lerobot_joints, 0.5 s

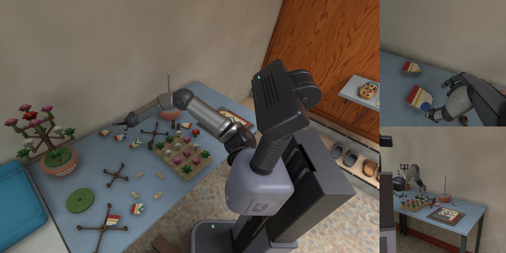R joints 119 31 3 68 -81 -29 117, 624 -438 61, 32 9 -94, 27 -96 0, 37, tips 12 5 105, 13 72 105, 6 37 62, -8 34 55. Torso joints 725. Base. Camera 297 350 867, -4 -72 -69, -100 0 5
{"j1.pos": 119.1, "j2.pos": 31.2, "j3.pos": 2.8, "j4.pos": 67.6, "j5.pos": -81.0, "j6.pos": -28.7, "j7.pos": 116.6, "grip.pos": 45, "thumb_x.pos": 12.2, "thumb_y.pos": 5.5, "thumb_z.pos": 104.5, "index_x.pos": 12.6, "index_y.pos": 72.4, "index_z.pos": 105.3, "middle_x.pos": 5.6, "middle_y.pos": 37.0, "middle_z.pos": 62.2, "ring_x.pos": -8.2, "ring_y.pos": 33.7, "ring_z.pos": 55.3, "t1.pos": 725.2, "forward.pos": 0.0, "left.pos": 0.0, "turn_left.pos": 0.0}

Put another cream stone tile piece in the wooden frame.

{"j1.pos": 115.3, "j2.pos": 30.5, "j3.pos": 5.2, "j4.pos": 62.6, "j5.pos": -78.4, "j6.pos": -29.3, "j7.pos": 113.9, "grip.pos": 45, "thumb_x.pos": 12.3, "thumb_y.pos": 6.4, "thumb_z.pos": 104.6, "index_x.pos": 12.7, "index_y.pos": 72.0, "index_z.pos": 105.3, "middle_x.pos": 5.7, "middle_y.pos": 36.7, "middle_z.pos": 61.8, "ring_x.pos": -8.2, "ring_y.pos": 33.4, "ring_z.pos": 54.5, "t1.pos": 725.2, "forward.pos": 0.1, "left.pos": 0.0, "turn_left.pos": 0.0}
